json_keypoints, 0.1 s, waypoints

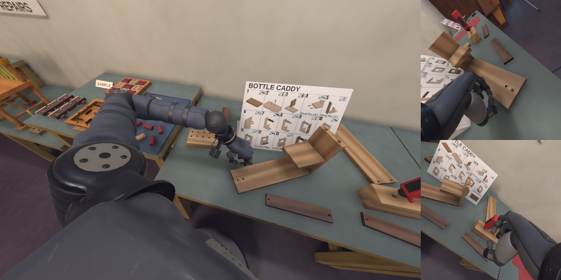R 469 -361 315, 0 0 -100, 88 48 0, 7, tips 17 31 106, 18 63 108, 7 44 74, -10 40 66, -21 39 59. L 402 145 62, -2 -1 -100, -46 89 0, 0, tips 18 -36 106, 19 -55 108, 7 -45 62, -10 -42 56, -22 -42 51. Base. Head 40 51. Camera 109 49 568, 48 41 -77, 64 -77 0
{"right": {"points": [469.2, -361.1, 434.7, 457.2, -367.8, 314.7, 481.2, -354.7, 314.7], "thumb": [17.4, 31.0, 106.4], "index": [17.9, 63.0, 107.6], "middle": [6.5, 43.8, 74.2], "ring": [-9.8, 40.0, 66.2], "little": [-21.5, 39.2, 59.3]}, "left": {"points": [403.9, 146.8, 182.1, 397.1, 154.1, 62.1, 406.3, 136.3, 62.2], "thumb": [17.9, -36.5, 105.6], "index": [18.8, -55.1, 107.5], "middle": [6.7, -45.5, 62.3], "ring": [-10.0, -42.3, 56.0], "little": [-22.0, -42.1, 50.5]}, "base": [0.0, 0.0, 0.000], "head": [0.699, 0.886]}

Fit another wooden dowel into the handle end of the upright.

{"right": {"points": [469.3, -360.9, 434.7, 457.0, -367.4, 314.7, 481.4, -353.9, 314.7], "thumb": [17.3, 30.7, 106.6], "index": [17.9, 62.0, 107.5], "middle": [6.7, 44.0, 73.6], "ring": [-9.8, 40.0, 65.9], "little": [-21.1, 39.2, 59.1]}, "left": {"points": [391.7, 116.4, 174.0, 386.9, 125.4, 54.0, 393.4, 106.2, 54.0], "thumb": [18.5, -39.9, 103.9], "index": [19.4, -51.5, 105.9], "middle": [6.7, -45.5, 62.2], "ring": [-9.6, -41.1, 57.1], "little": [-21.2, -41.1, 51.2]}, "head": [0.681, 0.889]}
